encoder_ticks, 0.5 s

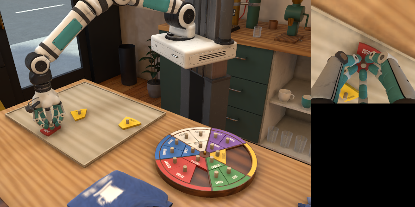R joints -10 61 65 0 54 105, 731 124 40, 0 0 -100, -9 -100 0, 25, tips 0 -20 147, 19 -6 146, 12 17 147, -12 16 147, -19 -6 147. Torso joints 758. Base. Camera 803 1179 637, -40 -79 -47, -88 47 -3
1931,2747,2783,2050,2658,3245,25,0,-20,147,19,-6,146,12,17,147,-12,16,147,-19,-6,147,758,0,0,2048

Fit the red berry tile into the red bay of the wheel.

1930,2752,2783,2050,2653,3245,14,0,-15,147,15,-5,146,9,13,147,-9,12,147,-14,-5,147,758,0,0,2048
